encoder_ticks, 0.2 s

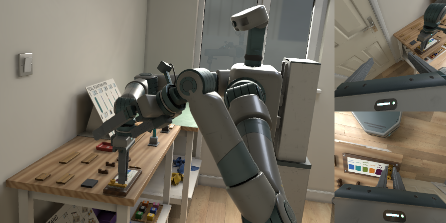R joints 86 -13 -95 85 -94 85 -84, 464 227 830, 0 0 -100, -5 100 0, 17. L joints -22 58 75 132 -82 91 -11, 391 522 1087, 76 -26 -59, -43 -89 -15, 128. Torso joints 638. Base. Camera 113 1365 1349, 18 -96 -22, -98 -19 7
3024,1902,963,3020,978,3017,1093,17,1798,2709,2899,3554,1110,3088,1927,128,638,0,0,2048

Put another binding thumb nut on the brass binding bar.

3022,1902,960,3020,976,3014,1093,0,1798,2710,2900,3555,1110,3088,1928,128,638,0,0,2048
